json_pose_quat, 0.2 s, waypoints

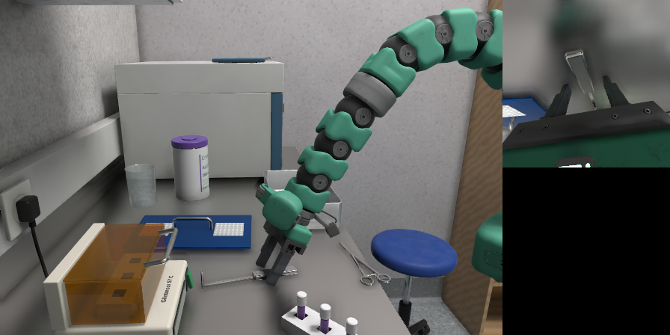R 287 610 15, 12 43 -89, -96 27 0, 60. Camera -286 979 438, 83 -48 -29, -50 -86 -1
{"arm": {"position": [0.287, 0.610, 0.015], "rotation": [0.184, -0.589, 0.775, 0.140], "gripper": 0.060}}

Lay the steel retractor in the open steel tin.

{"arm": {"position": [0.287, 0.610, 0.014], "gripper": 0.020}}
